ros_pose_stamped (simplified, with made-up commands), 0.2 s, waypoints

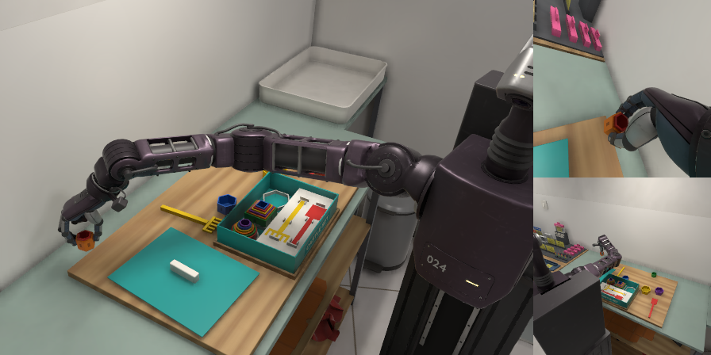R 460 -619 103, 0 0 -100, 81 -59 0, 28, tips 13 19 104, 20 59 105, 5 59 105, -8 34 51, -18 33 46. Base. Camera 745 107 773, -62 -53 -58, -67 74 5
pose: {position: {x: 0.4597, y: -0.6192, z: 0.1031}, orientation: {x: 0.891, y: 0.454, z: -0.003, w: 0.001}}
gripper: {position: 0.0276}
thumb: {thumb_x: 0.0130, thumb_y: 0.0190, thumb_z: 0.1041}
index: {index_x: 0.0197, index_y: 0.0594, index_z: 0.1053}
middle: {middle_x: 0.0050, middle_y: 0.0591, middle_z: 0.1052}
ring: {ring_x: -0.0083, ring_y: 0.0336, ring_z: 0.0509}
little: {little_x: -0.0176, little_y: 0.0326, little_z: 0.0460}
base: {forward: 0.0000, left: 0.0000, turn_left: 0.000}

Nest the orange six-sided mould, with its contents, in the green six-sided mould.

pose: {position: {x: 0.4602, y: -0.6189, z: 0.1280}, orientation: {x: 0.891, y: 0.454, z: 0.001, w: 0.001}}
gripper: {position: 0.0133}
thumb: {thumb_x: 0.0137, thumb_y: 0.0298, thumb_z: 0.1018}
index: {index_x: 0.0192, index_y: 0.0542, index_z: 0.1044}
middle: {middle_x: 0.0047, middle_y: 0.0525, middle_z: 0.1033}
ring: {ring_x: -0.0082, ring_y: 0.0346, ring_z: 0.0473}
little: {little_x: -0.0176, little_y: 0.0336, little_z: 0.0439}
